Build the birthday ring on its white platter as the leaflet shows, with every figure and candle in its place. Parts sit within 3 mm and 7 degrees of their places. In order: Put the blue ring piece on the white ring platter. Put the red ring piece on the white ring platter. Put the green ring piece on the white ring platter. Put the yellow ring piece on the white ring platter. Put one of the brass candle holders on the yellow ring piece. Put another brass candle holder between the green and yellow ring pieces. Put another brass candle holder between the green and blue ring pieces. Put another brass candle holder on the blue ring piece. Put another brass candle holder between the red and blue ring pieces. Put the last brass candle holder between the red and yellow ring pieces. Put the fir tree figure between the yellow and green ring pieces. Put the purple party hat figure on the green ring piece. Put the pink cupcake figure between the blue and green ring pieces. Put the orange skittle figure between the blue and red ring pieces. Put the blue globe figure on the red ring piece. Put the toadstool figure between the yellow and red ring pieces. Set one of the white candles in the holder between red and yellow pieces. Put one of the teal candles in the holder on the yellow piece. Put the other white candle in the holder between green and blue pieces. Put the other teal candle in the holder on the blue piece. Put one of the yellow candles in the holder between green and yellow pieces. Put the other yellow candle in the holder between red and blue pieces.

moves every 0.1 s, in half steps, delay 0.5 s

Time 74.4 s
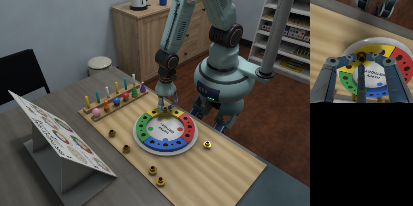C540 R512670448500600500551500414027t500478647i518511646m481511646e544530472

R377510434
R378514434
R384516438
R400520446
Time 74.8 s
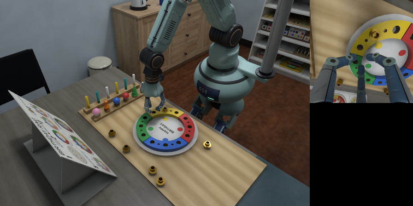C540 R492667437500600500551500414028t500478647i518511646m481511646e537536469

R423522458
R452524473
R477522488
R491514495
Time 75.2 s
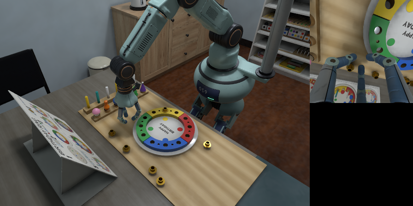C540 R466670423501600501551500414028t500478647i518511646m481511646e523554462

hold
hold
hold
R502508501
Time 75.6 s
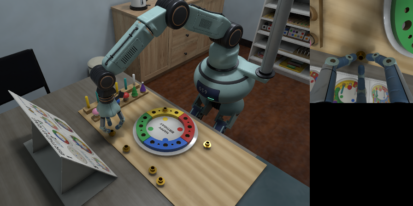C540 R454675417500600501551500414028t500478647i518511646m481511646e516567458

R502516501
R500518500t500504499i496497499m504498499
R500514500t500505500i497498500m504498500
Ri497498500
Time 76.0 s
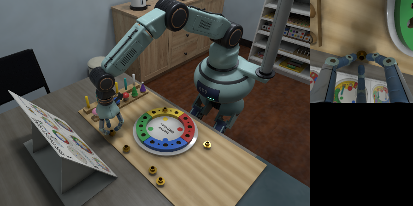C540 R454675417500600500551500414028t500478647i518511646m481511646e516568458

Rt500504501i497498501m503498501
Rt500503500i497498500m504498500
Rt500502499i498499499m502499499
Rt500505498i494496497m506497497
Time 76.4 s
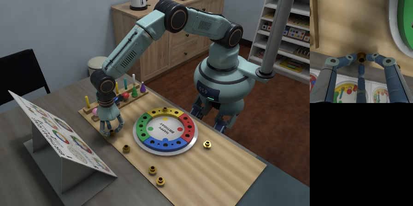C540 R454679417500600500551500414022t500481646i516509646m483510646e516569458

R500498500t500508496i491495495m509495495
R502486501
R509474505
R528464516i491495496
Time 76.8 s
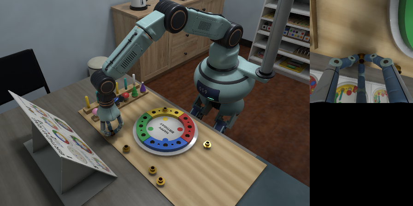C540 R454679417500600500551500414016t500484647i514508647m486508647e516569458

R550458527
R573460539t500507497i491494495m509494495
R589468549i490494495
R596476553
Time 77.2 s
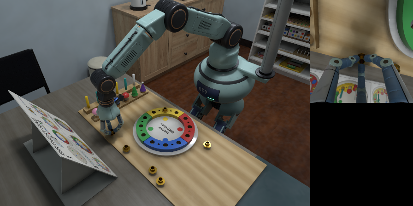C540 R454677417500600500551500414014t500486646i513508646m487508646e516568458

R597484551
R582494544
R564506536
R539516521
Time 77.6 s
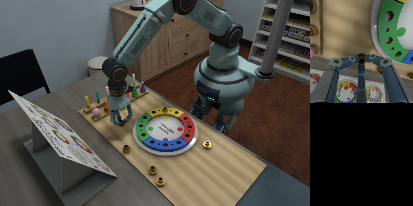C540 R470668425499600500551500414014t500486646i513508646m487507646e526549463

R518518510
R505512504
hold
hold
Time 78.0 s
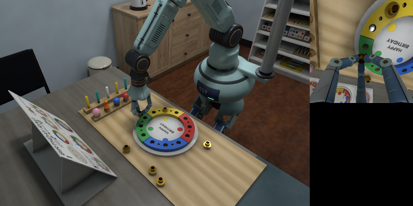C540 R486666434499600500551500414014t500486646i513508646m487507646e534539468

hold
R500502500
R500506500
R500508500
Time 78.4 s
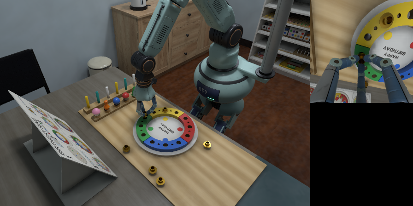C540 R490669437500600500551500414014t500486646i513508646m487507646e535538468

R500508500
R500510500
R500510500
R500510500
R500508500
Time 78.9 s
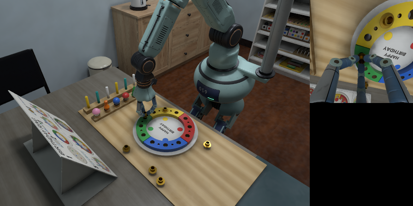C540 R490670437500600500551500414014t500486646i513508646m487507646e535539468

R500508500
R500508500
R500508500
hold
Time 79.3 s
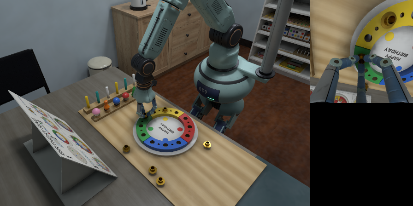C540 R490672437500600500551500414014t500486646i513508646m487507646e534540467

R500500500
hold
hold
Rt500504498i495497498m505498498
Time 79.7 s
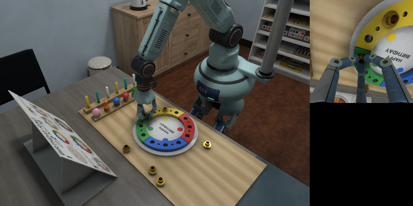C540 R490674437500600500551500414014t500486646i513508646m487507646e533541466

Rt500501500i499500500m501500500
Rt500498500i502501500m498501500
Rt500496500i504502500m496502500
Rt500495500m496502500
hold
Rt500497500i502501500
Rt500498500i502501500m499501500
R499492497
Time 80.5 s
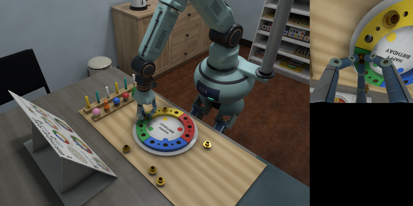C540 R490674437500600500551500414018t500483646i515509646m485508646e533541466

R497480495
R490472478
R478470451
R468480424
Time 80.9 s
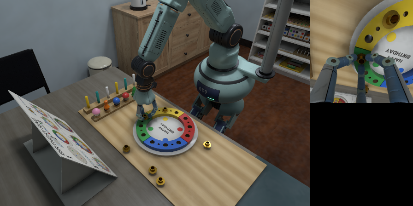C540 R490674437500600500551500414026t500479646i518510646m482510646e533541466

R457492401
R452506391
R451516387
R456522399
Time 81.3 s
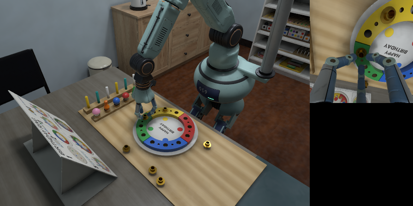C540 R488668431500600500551500414027t500478647i519511646m482510646e534540466

R464524417
R475524443
R485526468
R494520487
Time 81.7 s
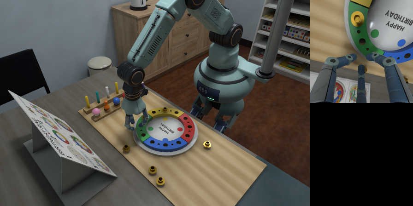C540 R478669409500600501551501414027t500478647i519511646m482510646e529553455

hold
hold
hold
R499508502
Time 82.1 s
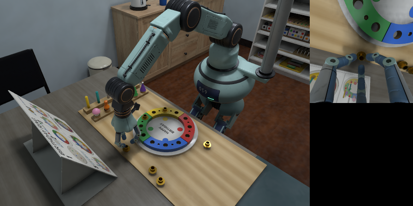C540 R472674395500600501551501414027t500478647i519511646m482510646e526567448

R499516502t500501500
R500518500t500504498i496497498m504498498
R500512500t500505500i497498500m503498500
R500506500i497498501
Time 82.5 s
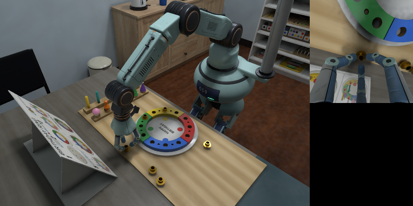C540 R472675395500600500551500414027t500478647i519511646m482510646e525568447

Rt500503501i498499501m502499501
Rt500503501i496498501m503498501
R500500500t500501500i499500500m500501500
Rt500503498i495497497m504498498
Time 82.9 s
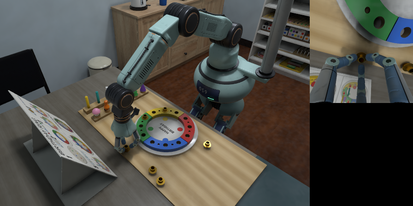C540 R472678395500600500551500414021t500482646i516509645m484509645e525569447

R500498500t500506497i492496496m507496496
R501490503i493496496
R506478506i493496497
R522468518
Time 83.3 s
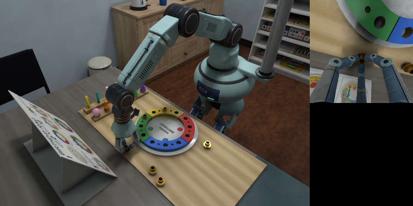C540 R472679395500600500551500414017t500484647i515508647m485508647e525569447

R535460528
R549458542
R560460549
R558474549
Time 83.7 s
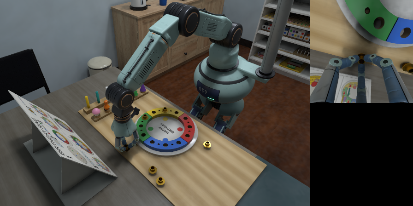C540 R473676396500600500551500414015t500486646i513508646m486508646e525567448

R546492539t500507497i492495496m508495496
R527508521t500506498i493496497m507495497
R510516508t500505498m506496497
R502514501
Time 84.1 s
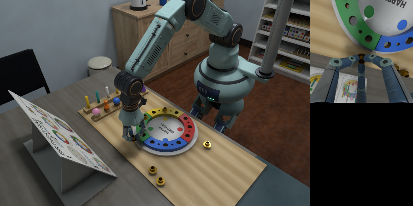C540 R483668404499600500551500414015t500485646i513507646m486508646e532552453

R500504500
hold
hold
hold
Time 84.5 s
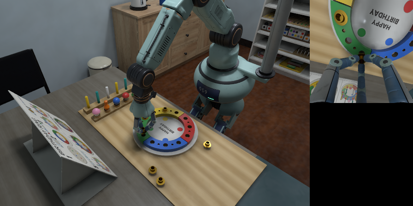C540 R489668410499600500551500414014t500486646i513507646m487508646e535547456

R500504500
R500508500
R500510500
R500510500
R500508500
R500508500
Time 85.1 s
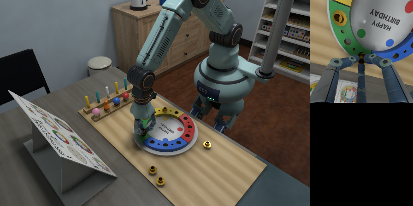C540 R489669410500600500551500414014t500486646i513507646m486508646e535547456

R500508500
R500510500
R500510500
R498508499
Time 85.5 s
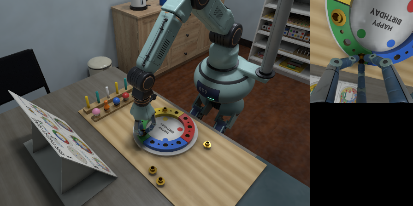C540 R489671410500600500551500414014t500486646i513507646m486508646e534548455

Rm505495497
hold
hold
hold
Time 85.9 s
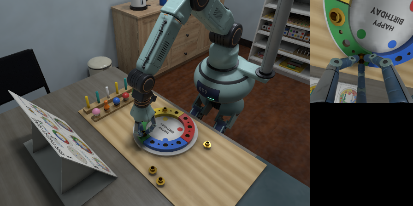C540 R489673410500600500551500414014t500486646i513507646m486508646e533550454

Rt500503499i496498499m503498499
Rt500501500i499500500m501500500
Rt500498500i502501500m498501500
Rt500496500i504502500m496502500
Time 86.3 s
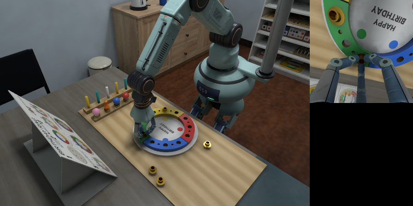C540 R489674410500600500551500414014t500486646i513507646m486507646e533550454

Rt500493500i505503500m495503500
Rt500494500
Rt500497500m498501500
hold
R501494498
R501482496
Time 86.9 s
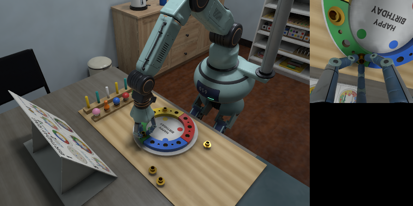C540 R489674410500600500551500414020t500482647i516509647m484509646e533550454

R506472481
R513468456
R518478428
R523494406
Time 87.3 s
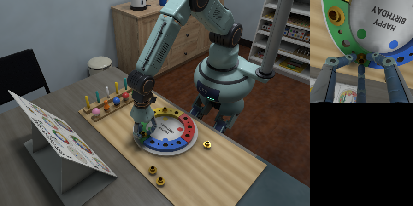C540 R489673409500600500551500414028t500478647i519511647m481511646e533550454

R526506395
R528514391
R525520401498500499500
R520524420
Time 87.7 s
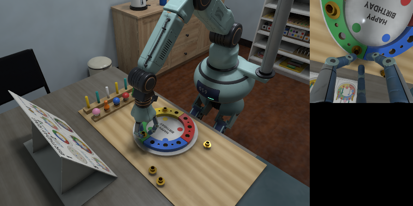C540 R492667400499600500551500414028t500478647i519511647m481511646e536550452

R513526447
R505524472
R502518488
hold
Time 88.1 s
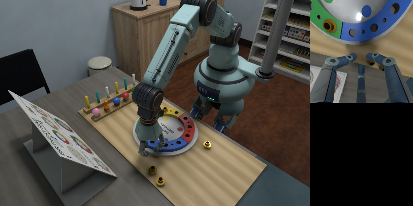C540 R498670377500600501551501414028t500478647i519511647m481511646e538562440

hold
hold
R500508500
R498516499t500501500i498499499
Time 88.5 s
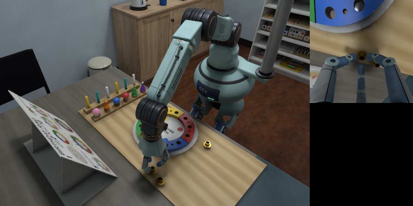C540 R499675370500600500551500414028t500478647i519511647m481511646e539570435

R499518497t500504498i494497497m505498498
R500514500t500505500i495497500m504498500
R500506500
Rt500503501i498499501m502499501
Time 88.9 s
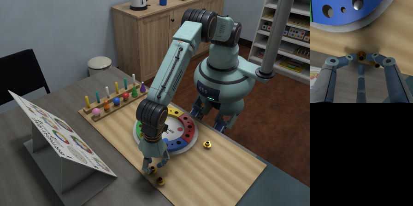C540 R500676370500600500551500414028t500478647i519511647m481511646e539570435

R500500500t500503500i497499500m503498501
Rt500502499i497498498m502499499
Rt500504498i494496497m505497497
R500498500
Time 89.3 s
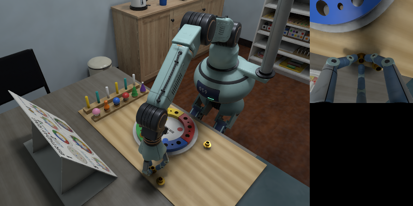C540 R499679369500600500551500414019t500483646i515508646m484509646e538572434

R503488505t500505498m505497497
R506476513i493496496m505497497
R516466533
R527462553i493496497
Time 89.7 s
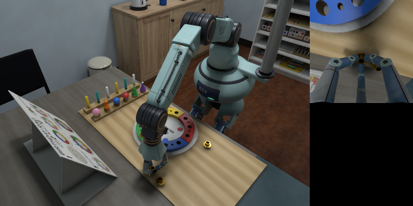C540 R499679369500600500551500414016t500484646i513508646m486508646e538572434

R536458575t500506497m506496497
R542460588i493496497
R541474581t500507496i491495495m508495496
R533492566t500507497i490495495m509495496
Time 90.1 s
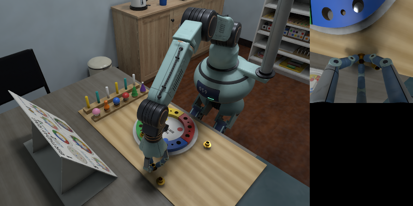C540 R500675372500600500551500414015t500484646i513507646m486508645e539569435

R520510540
R509518518
R503514505m508495496
hold
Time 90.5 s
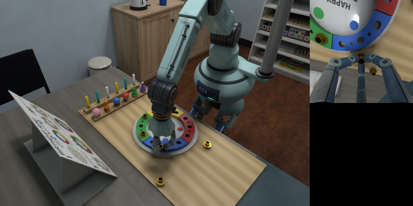C540 R510666390499600499551499414014t500485646i513507646m486508645e544547447

hold
hold
R500502500
R500506500
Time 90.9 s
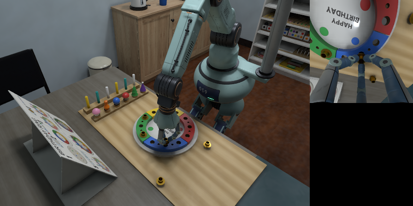C540 R512669396500600500551500414014t500485646i513507646m487508646e545545449

R500508500
R500508500
R500510500
R500510500
R500508500
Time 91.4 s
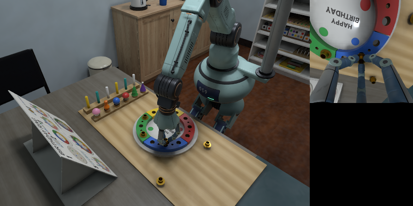C540 R512669396500600500551500414014t500485646i513507646m487508646e545545449

R500508500
R500508500
R501508498
R500506500
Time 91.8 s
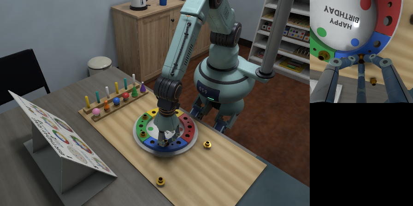C540 R512672396500600500551500414014t500485646i513507646m487508646e544547448

R500504500
hold
hold
Rt500505497i493496496m506496497
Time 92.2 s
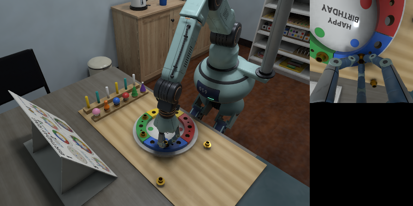C540 R512673395500600500551500414014t500485646i513507646m487508646e544548447

Rt500502499i498499499m502499499
Rt500499500i501501500m499501500
Rt500497500i503502500m497502500
Rt500495500i504502500m496502500
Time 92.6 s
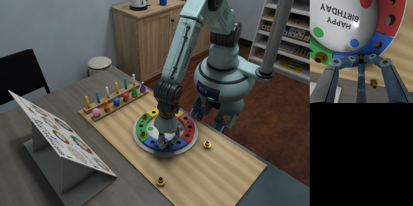C540 R512674395500600500551500414014t500485646i513507646m487508646e544548447

hold
Ri503502500
hold
R500498500t500499500i502501500
R501488498m499500501
R499476491t500499501
